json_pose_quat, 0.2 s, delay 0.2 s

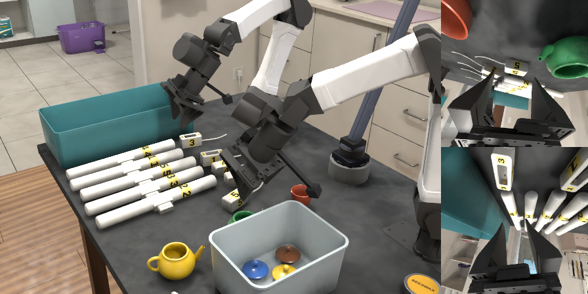R 323 -311 99, 58 -17 -79, -9 96 -27, 42. L 299 19 69, 12 -54 -83, 95 30 -6, 75. Camera 771 695 629, -43 -76 -49, -87 49 0
{"right": {"position": [0.323, -0.311, 0.099], "rotation": [0.299, -0.084, 0.943, -0.118], "gripper": 0.042}, "left": {"position": [0.299, 0.019, 0.069], "rotation": [0.216, 0.560, 0.776, -0.192], "gripper": 0.075}}

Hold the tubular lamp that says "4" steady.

{"right": {"position": [0.328, -0.324, 0.073], "rotation": [0.302, -0.081, 0.941, -0.127]}, "left": {"position": [0.299, 0.017, 0.064]}}
